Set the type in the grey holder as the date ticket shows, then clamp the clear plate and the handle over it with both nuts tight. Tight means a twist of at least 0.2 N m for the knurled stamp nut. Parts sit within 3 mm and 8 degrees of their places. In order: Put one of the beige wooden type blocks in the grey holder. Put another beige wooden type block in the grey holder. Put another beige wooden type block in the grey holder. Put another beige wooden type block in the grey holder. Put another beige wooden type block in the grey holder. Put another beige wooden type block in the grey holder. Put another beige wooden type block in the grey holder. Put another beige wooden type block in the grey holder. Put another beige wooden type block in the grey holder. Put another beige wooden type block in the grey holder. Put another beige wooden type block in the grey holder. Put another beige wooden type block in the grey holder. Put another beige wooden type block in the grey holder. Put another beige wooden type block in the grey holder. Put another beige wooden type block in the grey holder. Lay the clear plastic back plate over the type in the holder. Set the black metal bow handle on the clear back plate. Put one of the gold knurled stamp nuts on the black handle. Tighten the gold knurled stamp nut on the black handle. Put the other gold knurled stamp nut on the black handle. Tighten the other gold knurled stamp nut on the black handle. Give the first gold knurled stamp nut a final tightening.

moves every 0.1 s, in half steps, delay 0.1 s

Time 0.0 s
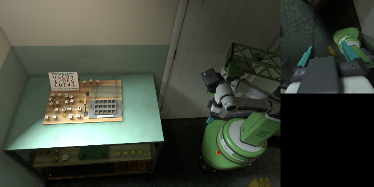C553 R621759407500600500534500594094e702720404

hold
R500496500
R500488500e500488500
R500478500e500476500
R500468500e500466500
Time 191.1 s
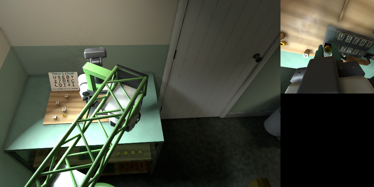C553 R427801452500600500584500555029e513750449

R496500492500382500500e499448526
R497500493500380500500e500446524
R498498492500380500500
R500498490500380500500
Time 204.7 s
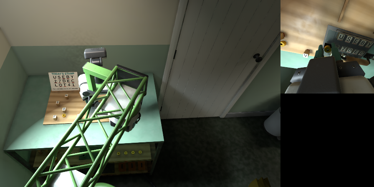C553 R427801452501600500586500552029e513750449

R494500494500402500500
R496500492500382500500e498448525
R497498493500380500500e499448523
R500498493500380500500
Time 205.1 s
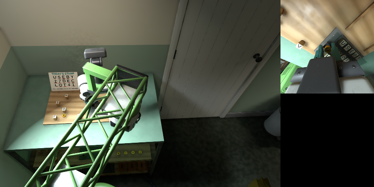C553 R427801451500600500534500594029e512740454

R500500490500380500500
R501500491500380500500e496450517
R504498493500380500500
R506498494498380499500
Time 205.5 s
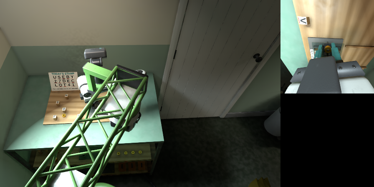C553 R427801449500600501448500585029e512730457

R506500494498388499487
R504498498500430500500
R500498500500484500500
R496500502500548500500e499514497
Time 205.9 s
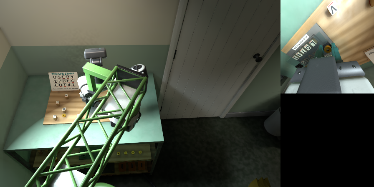C553 R428801448500600500407500538029e511726458

R493500503500596500500
R494500506502616501500
R494500506502620501500e505544486
R496500507501622503493e505540486
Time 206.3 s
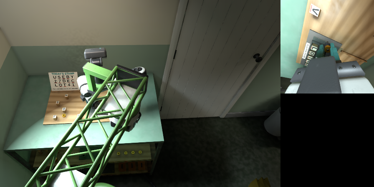C553 R427801449501600500452500588022e512734456

R497500508501620503500
R500500507502620501500
R502500508502620501504
R503500507502620501500e503548478
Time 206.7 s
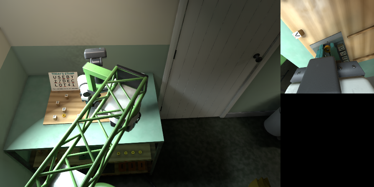C553 R427801451501600500538500593022e512744452

R504500505502612501510
R502500504500570500507
R500500500500516500500
R497498498500454500500
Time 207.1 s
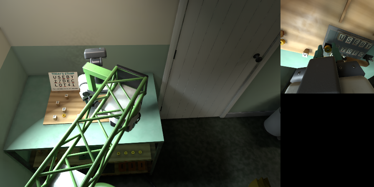C553 R427801452501600500585499552032e512750449

R496498495500406500500e500456522
R496500495500384500500
R497500493500380500500
R498498492500380500500e498450521
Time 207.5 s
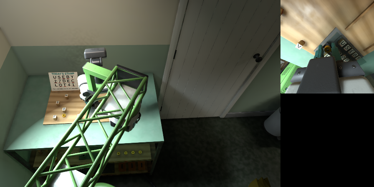C553 R427801451501600500534500594029e512741453

R501498491500380500500
R501498491498380499500
R503500492498380499500e495454514
R504500493500380500500e498450513
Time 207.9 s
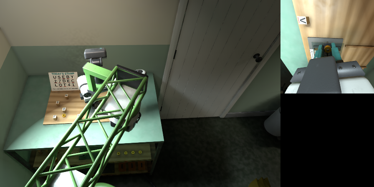C553 R427801449501600500448500586029e511731457

R506498494500388500487
R504498498500430500500
R500498500499484502500
R497500501499548502500
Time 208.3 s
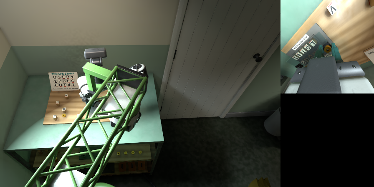C553 R428801449500600501408500538029e511725458

R496500502500594500500
R494500506500616500500e500540490
R496500507500622500500e501540488
R497500508500622500500e503544485
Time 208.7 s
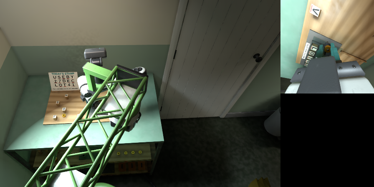C553 R427801449500600500452500588024e512733456

R497500508500620500490e504546483
R500500507502620501500e503550481
R502500508502620501500
R503500507502620501500e503548478
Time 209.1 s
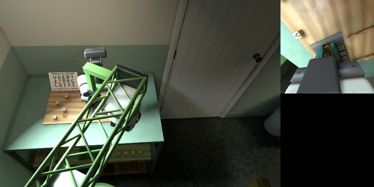C553 R427801451501600500538500592024e512744452

R504500505502612501510
R502500504500570500505
R500500500500516500500
R497500498500452500500
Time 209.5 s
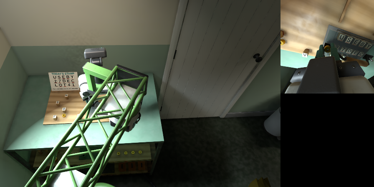C553 R427801452501600500586499552032e513750449

R496500495500404500500e500456522
R496498492500384500500
R496498492500380500500
R498500492499380502500e497452519
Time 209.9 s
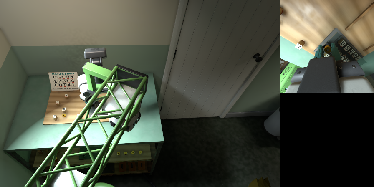C553 R427801451501600500534500594029e512741453

R500500493500380500500
R503498492500380500500
R503498492500380500500e497452515
R504498493500380500500e498452513
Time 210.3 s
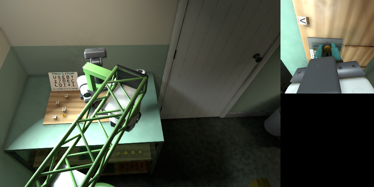C553 R427801449500600500448500585029e512731457

R506498494498388499487e498458511
R505500496498432499500e498474506
R501500498500476500500
hold
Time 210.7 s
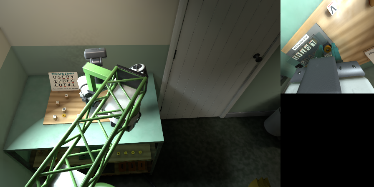C553 R428801448500600500407500538026e511725458

hold
hold
R500498500500502500492
hold
hold
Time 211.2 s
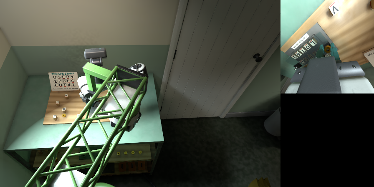C553 R428801448501600500408501538023e511725458

R496498502500548500500
R494498506500598500500
R494498506502618501500
R496498507502620501500e503540488
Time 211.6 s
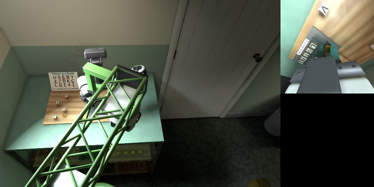C553 R427801449501600500434501575022e512732457

R497498508502620501500e505540486
R497498508502620501500e504546483
R500498507502622501500e505548482
R502498508502620501504
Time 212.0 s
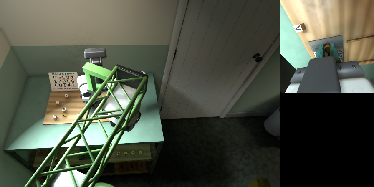C553 R427801451501600500517500599022e512741453

R503500507501620503500
R504500505501612503510e506544477
R503500502500570500507
R502500501500516500500
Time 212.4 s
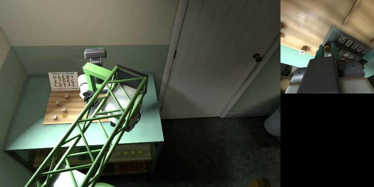C553 R427801452500600500584500555032e513749449

R497500498500452500500
R496498495500406500500
R496498492500384500500e496450524
R496500492500380500500e496446524
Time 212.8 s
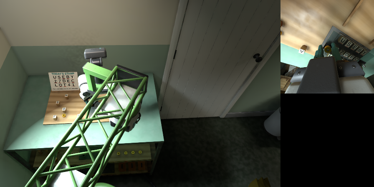C553 R427801451500600500554500584029e513743452

R498500492500380500500e497450519
R501498491500380500500
R501498491498380499500
R503500492498380499500e495456514
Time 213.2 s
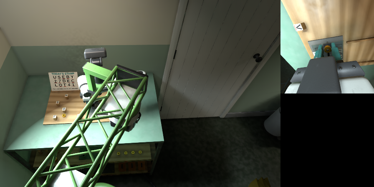C553 R427801450500600500469500595029e512733456

R504500493500380500500e498452513
R506498494500388500471e499454512
R504498498500430500500
R501498498500484500500
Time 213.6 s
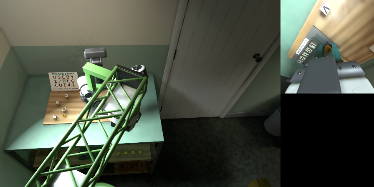C553 R428801449500600500409500541029e511725458

R497500501500548500500
R495500504500594500500
R494500506500616500500e505542489
R496500507502622501500e503542488
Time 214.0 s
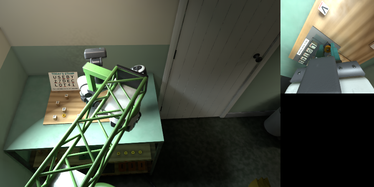C553 R427801449501600500426501567024e511729457

R497500508502622501500e506546485
R499500509501620503500e505548482
R500500507501620503500e503548481
R502500508500620500500
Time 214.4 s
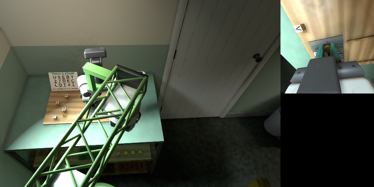C553 R427801451500600500517500599024e512741453

R504500508500620500500
R506500506502612501510e503544478
R503500502502570501505
R500500500500518500500
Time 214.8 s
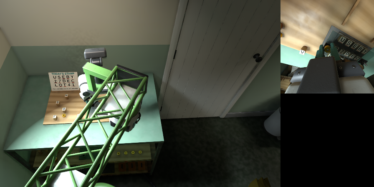C553 R427801452500600500580500560024e513748450

R497500498500468500500
R495500497500432500500
R496500495500418500500
R498500496500422500471e499464516
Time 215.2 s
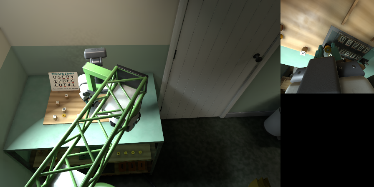C553 R427801452500600500565500576029e512745451

R499500497500452500500
hold
hold
R500498500
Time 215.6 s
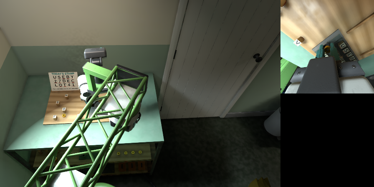C553 R427801451500600500540500592022e512742453

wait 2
R502498501500534500500
R502498504500570500500
R505498503500584500500e503532485
R505498503500578500500
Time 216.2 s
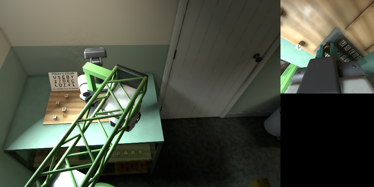C553 R427801452500600500568500574022e513747450

R503498502500550500500
hold
hold
hold
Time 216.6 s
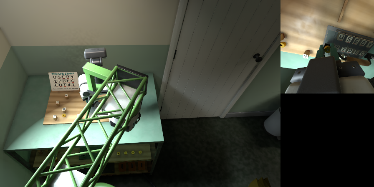C553 R427801452500600500586500550022e513750449

R500498500500500500510
R501498498500500500507
hold
hold
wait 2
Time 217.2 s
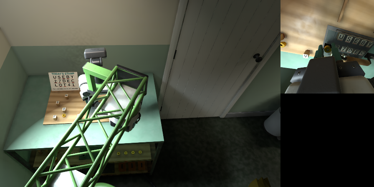C553 R428801452500600500586500550029e513750449

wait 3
R498486499
R498472499
R492464497e497464519
R483464493500498500505e487448527
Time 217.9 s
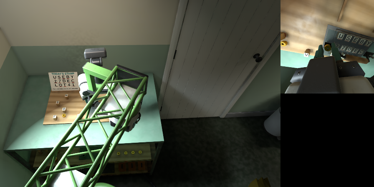C553 R427798452500600500586500550029e512746451

R462474481e464462524
R440486471500498500500e440486517
R418500461500496500500e416502511
R404510457500496500500e400508505
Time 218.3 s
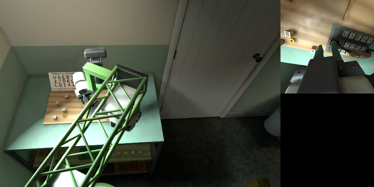C553 R417793447501600500586499552034e500742455

R397520452499496502500e393510498
R395522451499494502500e391510489
R403524454e402508484
R416524460502496501500
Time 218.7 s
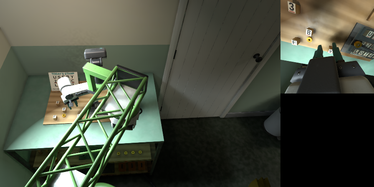C553 R396797437501600500583500555034e477743453

R436524469
R454524479
R476524489
R492522497
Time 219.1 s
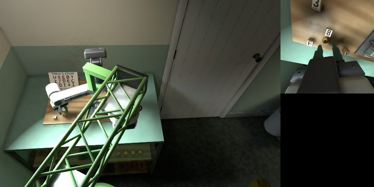C553 R384802432501600500583499556034e467745450

R500512500
hold
hold
hold
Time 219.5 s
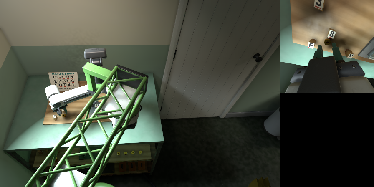C553 R383805431500600500583500556034e467746449

hold
R501510498500498500500
R503520499
R503530499
R501534498
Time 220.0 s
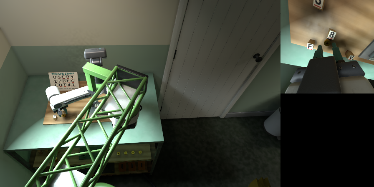C553 R383809431500600500582500557034e467748449

R502532497e503510495
R501522498
R500512500
R500504500
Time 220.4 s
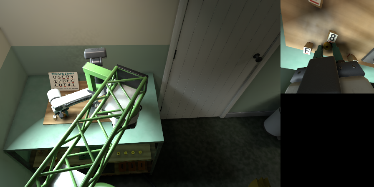C553 R383814431500600500582500557034e467750448

hold
R500498500500500500466
hold
hold
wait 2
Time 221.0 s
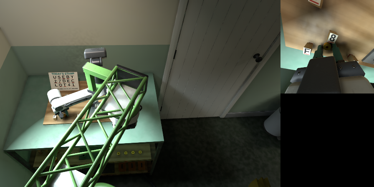C553 R383814431500600500582500557028e467750448

hold
hold
hold
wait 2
R500486500
